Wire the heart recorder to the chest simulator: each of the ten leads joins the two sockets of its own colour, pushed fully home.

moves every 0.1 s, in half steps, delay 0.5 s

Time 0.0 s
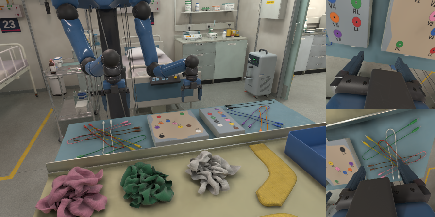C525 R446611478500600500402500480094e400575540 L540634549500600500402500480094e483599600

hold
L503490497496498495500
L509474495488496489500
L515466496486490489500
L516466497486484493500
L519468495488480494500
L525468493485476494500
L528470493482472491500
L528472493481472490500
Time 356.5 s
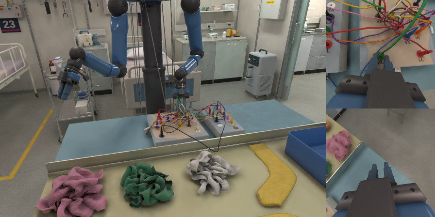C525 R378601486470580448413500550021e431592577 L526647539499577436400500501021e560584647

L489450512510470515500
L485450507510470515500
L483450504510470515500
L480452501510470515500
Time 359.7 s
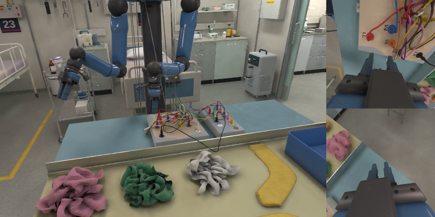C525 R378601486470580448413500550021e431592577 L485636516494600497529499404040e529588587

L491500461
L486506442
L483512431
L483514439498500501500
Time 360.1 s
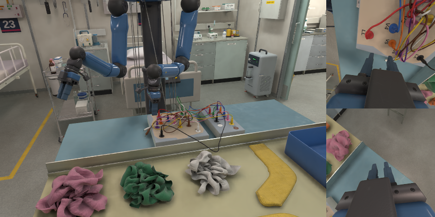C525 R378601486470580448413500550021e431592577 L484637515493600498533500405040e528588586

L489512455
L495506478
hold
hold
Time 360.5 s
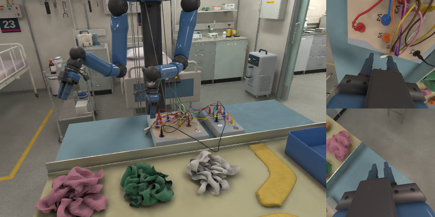C525 R378601486470580448413500550021e431592578 L482638506493600498532500405040e525585579

hold
L486514493499498498477
L473526486500494497500
L473528486502492499500
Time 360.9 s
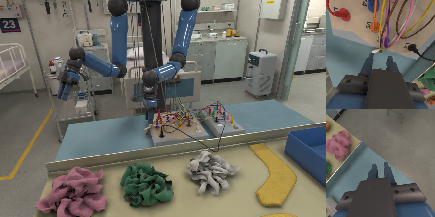C525 R378601486470580448413500550021e431592577 L480641497492600498532500405040e521579570

L477530491500492500500
L481530492499494498500
L485528494499494498500
L492528496
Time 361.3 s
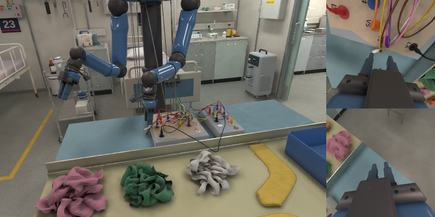C525 R378601486470580448413500550021e431592578 L478643497493600497534500406040e520579569

L500530500
L507522502
L512512506
L514506507
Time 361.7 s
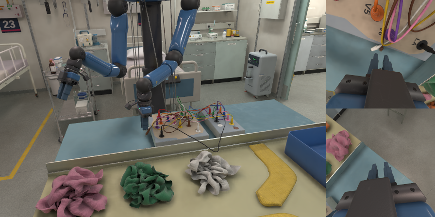C525 R378601486470580448413500550021e431592577 L473649494494600497538500408017e516574564

L514502507
hold
hold
hold
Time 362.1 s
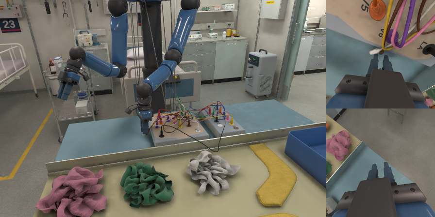C525 R378601486470580448413500550021e431592577 L473655494495600497540499408017e514572562

L500500500500500500483
hold
hold
hold
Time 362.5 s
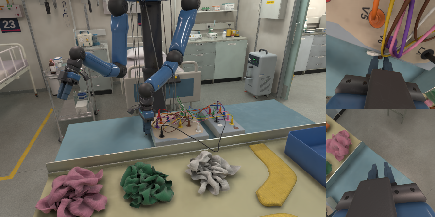C525 R378601486470580448413500550021e431592577 L475656496494600497540499408017e516574564

hold
hold
hold
hold
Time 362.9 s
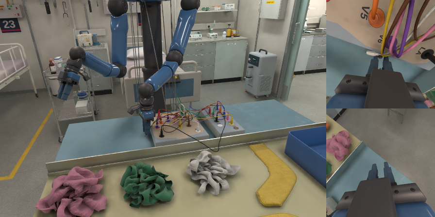C525 R378601486470580448413500550021e431592577 L475656495494600497540499408017e516574564

L487490497498502507500
L473480496496504514500
L460472492494504518500
L446468490492504522500
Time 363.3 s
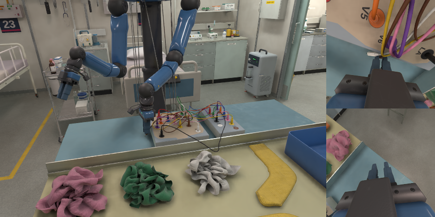C525 R378601486470580448413500550021e431592577 L475656495494600497540499408010e516574564

L435464486492504522500
L426462485492504522500
L414460483492506522500
L407460481492506522500
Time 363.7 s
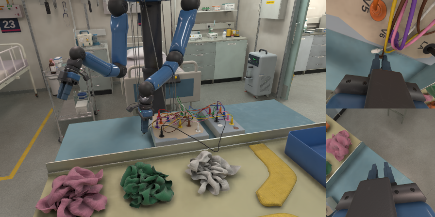C525 R378601486470580448413500550021e431592577 L471653495487599495538500408010e517575565

L410462481492504522500
L415468484492504522500
L421474485491504520500
L429478486492504519500
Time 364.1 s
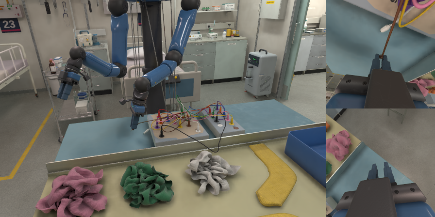C525 R378601486470580448413500550021e431592577 L457645492471595490535500406010e515574565

L441484488492504519500
L454488491494504518500
L476494496496502511500
hold
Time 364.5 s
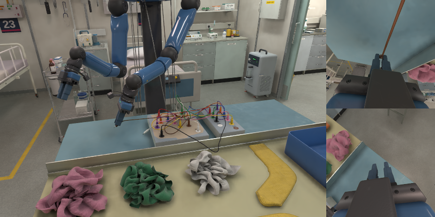C525 R378601486470580448413500550021e431592577 L437638488456589486531500405010e508569561

hold
hold
L498500501
hold
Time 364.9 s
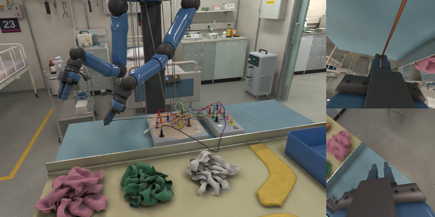C525 R378601486470580448413500550021e431592577 L426634486445582483529500404010e503563557

L502498499
L511488494502500496500
L524476491503500495500
L540464486504498489500
L557458482507498484500
L572450480509498482500
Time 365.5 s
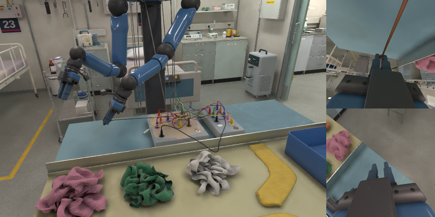C525 R378601486470580448413500550021e431592577 L425634486444581483529499404010e503563558

L585448477509496482500
L593452478508496481500
L599458482508498481500
L603466483508498481500
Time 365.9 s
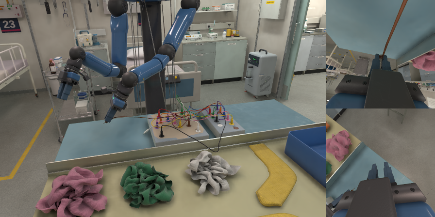C525 R378601486470580448413500550021e431592577 L430629484447584484529500404010e506565558

L605472484508496481500
L605476484508496481500
L607482485509496482500
L608486487509496482500
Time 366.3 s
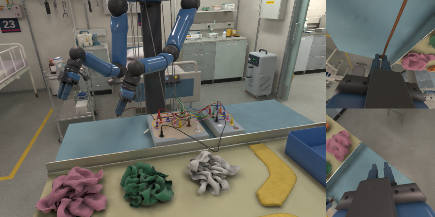C525 R378601486470580448413500550021e431592577 L447618479459590488531501405010e511566556

L608490490508498481500
L607492492508498481500
L609494494508496481500
L610496498508496481500
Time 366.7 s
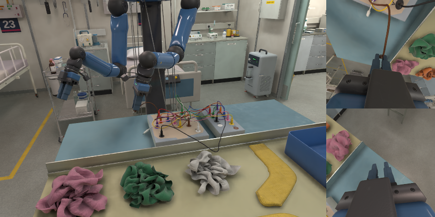C525 R378601486470580448413500550021e431592577 L470611475471595492534502406010e518566553

L608500502509498482500
L606502506509498482500
L606502509506496482500
L607506514506496482500
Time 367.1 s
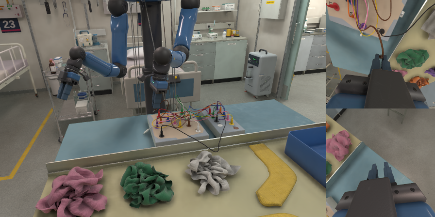C525 R378601486470580448413500550021e431592577 L493609472485599497536503407010e525565549

L606508516508498481500
L605510515508498481500
L604514516507496484500
L603520522507496484500
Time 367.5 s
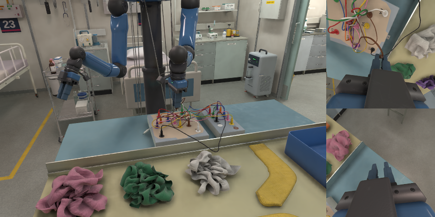C525 R378601486470580448413500550021e431592577 L517608473498600503539504408010e532565548

L601524523508498481500
L598526526508498481500
L598528528506498482500
L596530532506498482500
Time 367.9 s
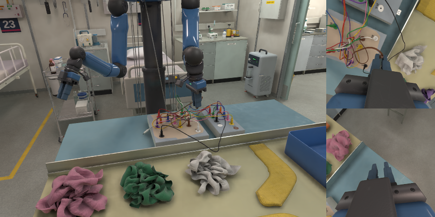C525 R378601486470580448413500550021e431592577 L541610476511599508541503409010e539567549

L593532535507496484500
L586542536507496484500
L572556531508498481500
L544564519508498481500
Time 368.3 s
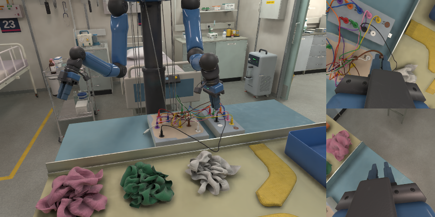C525 R378601486470580448413500550021e431592577 L564615481524596515544503410010e546570551

L516566507506498482500
L504556502505498483500
L502540499506498485500
L502520499
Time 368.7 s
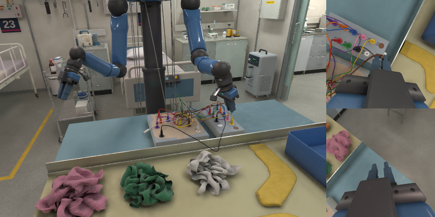C525 R378601486470580448413500550021e431592577 L585624488535591521547502412010e552572555

L500504500500500497500
L500500503
hold
hold
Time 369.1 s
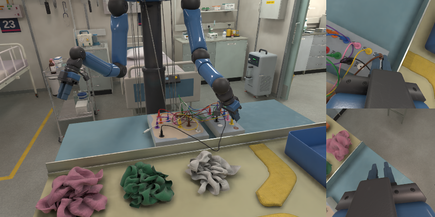C525 R378601486470580448413500550021e431592578 L591638491547584526549500413010e552570553

hold
L500508500
L501518502
L501518502
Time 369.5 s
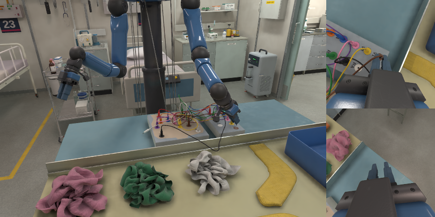C525 R378601486470580448413500550021e431592577 L591640491551582528549499413010e551568550

L500514500
L499512498
L500512500
L501510502
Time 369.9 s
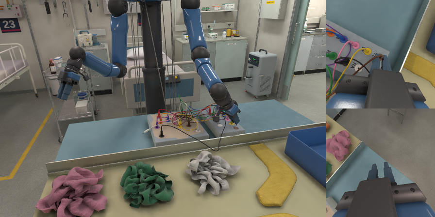C525 R378601486470580448413500550021e431592578 L591641491551582528549499413010e552568550

hold
hold
hold
L501510502500500503500
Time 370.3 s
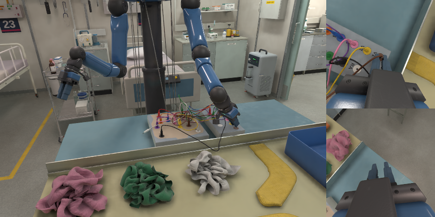C525 R378601486470580448413500550021e431592577 L591645491551582528549500413010e552565547

L501516502
L500516503
L501518504500500503500
L501518504501500504500
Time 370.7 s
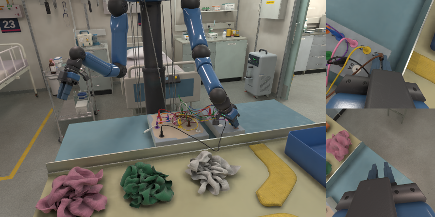C525 R378601486470580448413500550021e431592578 L591646491551582528549500413010e552565547

L501516504
hold
hold
L501516504501498504500
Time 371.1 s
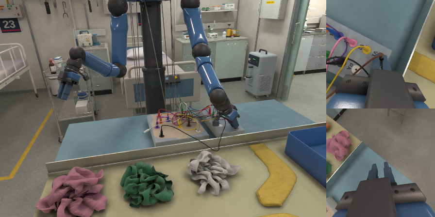C525 R378601486470580448413500550021e431592578 L591648491550582528549499413010e552562545

hold
hold
L500512503
L500506503501500502500
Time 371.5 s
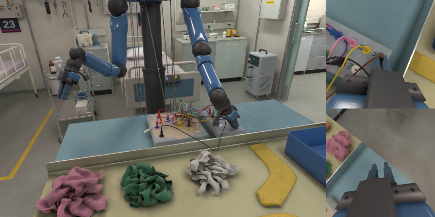C525 R378601486470580448413500550021e431592578 L591648491550582528549500413010e553560543

L501500502500500500500
L501496502
L501494502
hold
